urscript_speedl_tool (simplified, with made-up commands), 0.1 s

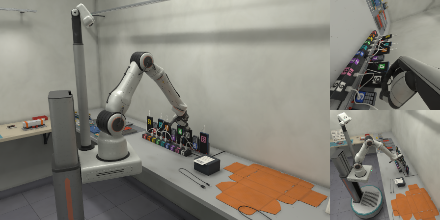R 152 585 1816, 54 78 32, -44 -6 90, 0, tips 25 57 155, 27 75 157, 10 64 89, -14 61 80, -31 59 72. Base. Camera 1538, 0 24 97, 100 1 0

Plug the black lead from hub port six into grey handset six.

speedl(in_tool([-0.144, -0.094, 0.090, 0.03, -0.43, -0.43]), a=5)
rq_move(255)
set_thumb([0.000, 0.000, 0.000])
set_index([0.000, 0.000, 0.000])
set_middle([0.000, 0.000, 0.000])
set_ring([0.000, 0.000, 0.000])
set_little([0.000, 0.000, 0.000])
set_base([0.000, 0.000, 0.00])
